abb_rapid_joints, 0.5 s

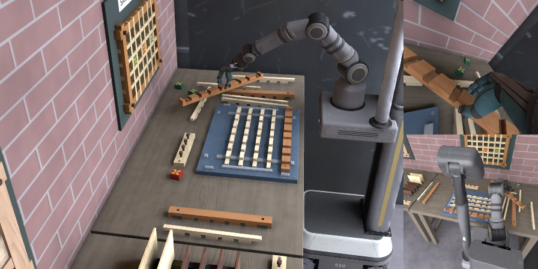R joints -21 35 -27 94 -11 19 62, 615 -32 74, 18 17 -97, 71 -70 1, 28, tips 13 19 105, 18 59 106, 3 60 105. Torso joints 522. Base. Camera 319 1924 1072, 17 -83 -54, -98 -19 -2
MoveAbsJ [-21.1,34.8,-26.9,94.2,-10.7,18.9,61.6], vmax, fine, tool0;
g_MoveTo 27.8;
Set_thumb [12.6,19.1,104.8];
Set_index [17.7,59.0,105.8];
Set_middle [3.4,60.0,105.0];
Set_torso [521.8];
Set_base [0.0,0.0,0.0];

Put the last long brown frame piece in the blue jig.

MoveAbsJ [-27.1,32.6,-17.7,95.0,-12.6,16.4,54.1], vmax, fine, tool0;
g_MoveTo 13.0;
Set_thumb [14.6,25.1,103.8];
Set_index [17.5,54.1,104.9];
Set_middle [3.4,58.6,104.9];
